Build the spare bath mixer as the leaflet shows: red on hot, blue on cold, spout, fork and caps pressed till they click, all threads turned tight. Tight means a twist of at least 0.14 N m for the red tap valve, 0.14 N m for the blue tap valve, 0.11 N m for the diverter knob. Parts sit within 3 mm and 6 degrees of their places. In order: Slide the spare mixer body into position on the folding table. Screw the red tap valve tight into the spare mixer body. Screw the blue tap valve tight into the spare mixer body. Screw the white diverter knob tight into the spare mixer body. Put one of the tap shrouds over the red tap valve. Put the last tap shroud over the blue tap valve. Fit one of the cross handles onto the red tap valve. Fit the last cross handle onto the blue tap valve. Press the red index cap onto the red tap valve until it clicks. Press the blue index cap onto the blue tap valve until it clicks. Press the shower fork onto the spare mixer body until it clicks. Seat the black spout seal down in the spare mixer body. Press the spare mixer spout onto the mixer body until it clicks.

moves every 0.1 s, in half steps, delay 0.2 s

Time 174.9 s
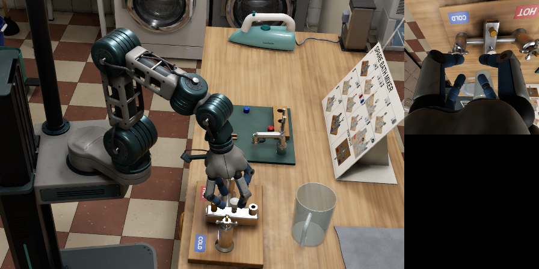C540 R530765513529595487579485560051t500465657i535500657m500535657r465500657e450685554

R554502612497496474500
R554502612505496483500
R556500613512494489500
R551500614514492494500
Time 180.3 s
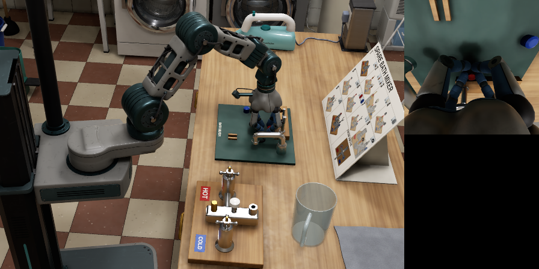C540 R563800626507600501575494566019t500486653i509500651m500524656r477500656e503698599

hold
R498496501t500502499i497500498m500485493r514500493
R495494503t500505498i493500496m500481491r518500491
R488496507i493500496r519500491
R483498509t500499501i501500501m500489495r511500496
R481500509t500492504i511500505m500499499r501500500
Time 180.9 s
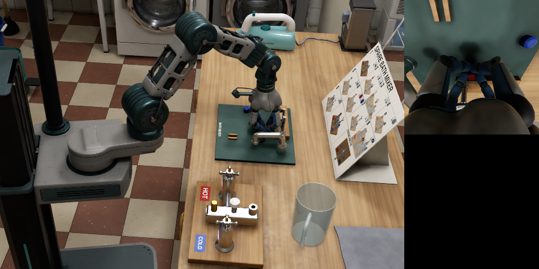C540 R563800626507600501575494566018t500487653i508500651m500524656r477500656e502697599

R481500509i511500505r500500499
R481500509t500497501i505500502m500495498r505500498
R482500511t500506497i492500496m500486494r514500494
R488502507t500511494i484500491m500479490r521500490
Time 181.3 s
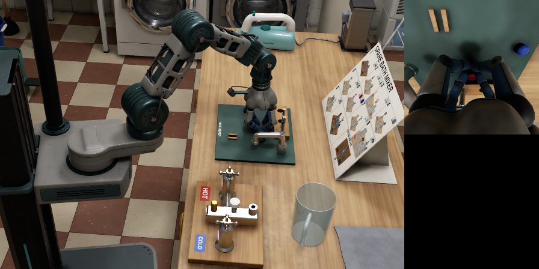C540 R559800628507600501575494566026t500480656i516500655m500525656r475500656e499696600

R493504504r519500490
R498504501t500500499i498500499m500487494r512500494
Rt500489504i514500505m500498499r500500499
Rt500483505i523500507m500506501r491500502
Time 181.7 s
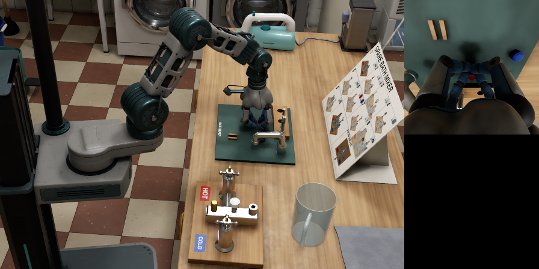C540 R556800629507600501575494566017t500487652i507500650m500524656r479500655e498695601

Rt500485504i522500506m500507501r490500502
Rt500491502m500507501r491500502
Rm500504501r496500501
Rm500501500r499500500
